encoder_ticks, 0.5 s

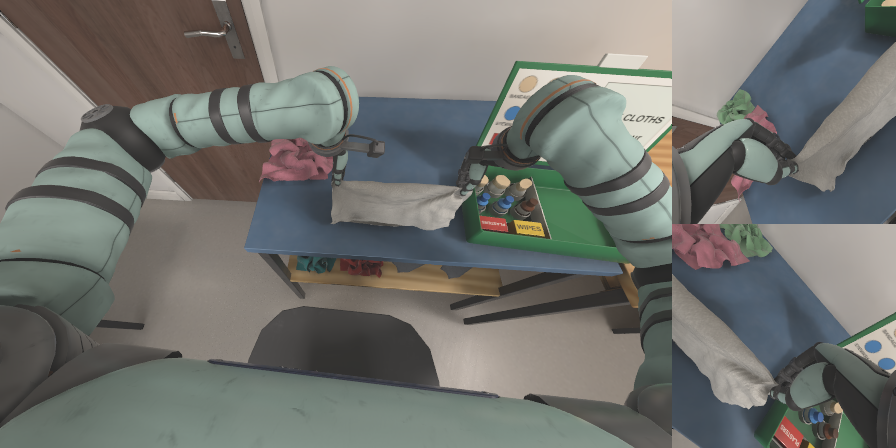R joints 47 55 -24 126 110 -137 109, 432 -220 965, -28 1 -96, 96 -2 -28, 0, tips 13 35 103, 17 47 105, 3 46 104. L joints 80 40 -61 114 105 -121 125, 436 39 963, -28 1 -96, -96 2 28, 0, tips 14 -35 104, 19 -47 105, 5 -42 103. Torso joints 235. Base. Head 6 54. Camera 133 6 1340, 46 6 -88, 10 -99 -1
2580,2673,1779,3477,3304,491,3293,0,13,35,103,17,47,105,3,46,104,2957,2501,1359,3350,3241,667,3475,0,14,-35,104,19,-47,105,5,-42,103,235,0,0,2048,2114,2667

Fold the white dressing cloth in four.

2554,2570,1817,3380,3169,498,3169,0,17,64,87,17,26,95,4,37,99,2912,2464,1384,3253,3133,706,3362,0,17,-65,87,16,-27,94,4,-36,100,235,0,0,2048,2114,2667
